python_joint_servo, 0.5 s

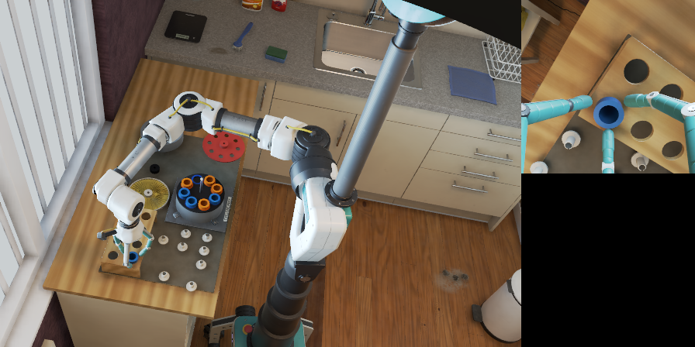R joints 85 28 -97 85 -94 81 -27, 537 -42 87, 0 0 -100, -10 -99 0, 46, tips 0 -30 199, 26 14 199, -25 14 199. Torso joints 482. Base. Camera 388 828 1610, -14 -62 -77, -99 5 14
arm.servo_j([1.492, 0.484, -1.690, 1.481, -1.632, 1.410, -0.463])
arm.gripper.move(0.046)
arm.move_thumb(0.000, -0.030, 0.199)
arm.move_index(0.026, 0.014, 0.199)
arm.move_middle(-0.025, 0.014, 0.199)
torso.move(0.482)
base.move(0.000, 0.000, 0.000)

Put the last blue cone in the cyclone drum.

arm.gripper.move(0.037)
arm.move_thumb(0.000, -0.026, 0.200)
arm.move_index(0.023, 0.013, 0.200)
arm.move_middle(-0.023, 0.013, 0.200)
